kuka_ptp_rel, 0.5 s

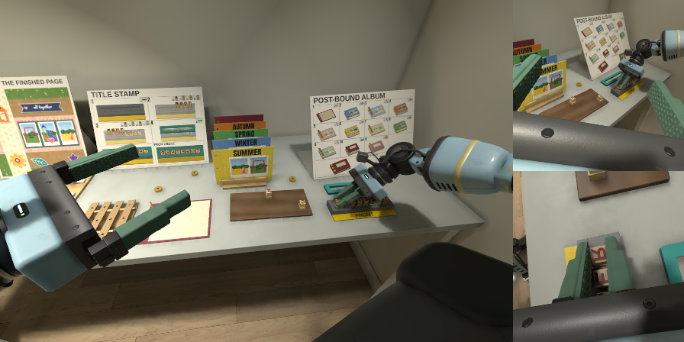R joints 97 83 -95 83 -40 58 -93, 461 -472 842, 25 65 -72, 93 -36 0, 16. L joints 65 15 -25 137 -122 67 1, 418 -11 1160, 38 -92 -7, -92 -37 -9, 110. Torso joints 412. Base. Camera 186 -39 1329, 68 -35 -64, -46 -89 0

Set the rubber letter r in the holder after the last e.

R: PTP_REL {A1 -0.39, A2 -0.21, A3 -0.06, A4 -0.17, A5 0.30, A6 -0.40, A7 -0.42}
R: GRIP(28.8)
